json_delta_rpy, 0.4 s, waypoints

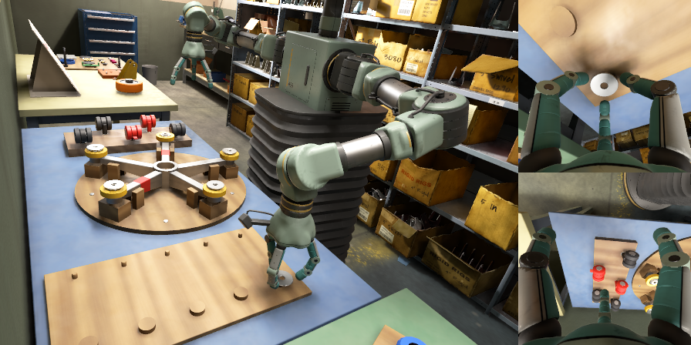R 365 -359 222, 0 0 -100, 29 96 0, 142, tips 0 -82 147, 71 41 147, -71 41 147. L 385 546 36, 0 0 -100, 14 -99 0, 53, tips 0 34 147, 30 -17 146, -30 -17 146. Base. Camera 710 1035 523, -40 -81 -42, -91 39 12

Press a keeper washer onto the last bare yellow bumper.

{"right": {"position": {"x": -0.2, "y": 0.2, "z": 0.2}}, "left": {"position": {"x": -0.7, "y": 0.0, "z": -11.1}, "rotation": {"roll": 0.0, "pitch": 0.1, "yaw": 0.0}, "grip": 0.27, "thumb": {"thumb_x": 0.0, "thumb_y": -8.8, "thumb_z": 0.0}, "index": {"index_x": -6.9, "index_y": 3.5, "index_z": 0.0}, "middle": {"middle_x": 5.4, "middle_y": 2.7, "middle_z": 0.0}}}
